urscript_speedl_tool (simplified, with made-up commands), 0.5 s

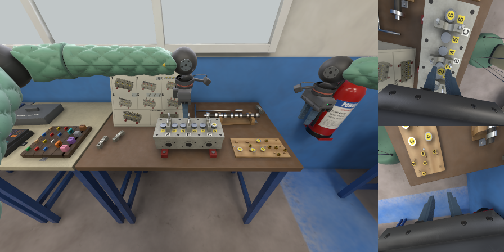R 498 380 506, 0 100 0, 1 0 100, 31. L -15 353 516, 0 100 0, -3 0 -100, 22. Base. Head 0 39. Camera 532, 0 64 77, 100 0 0

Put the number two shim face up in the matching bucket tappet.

right: speedl(in_tool([-0.001, 0.001, 0.001, 0.00, 0.00, 0.00]), a=5)
right: rq_move(184)
left: speedl(in_tool([-0.087, -0.001, 0.078, -0.01, 0.00, -0.04]), a=5)
left: rq_move(255)
set_base([0.000, 0.000, -0.002])
set_head([0.00, 0.00])
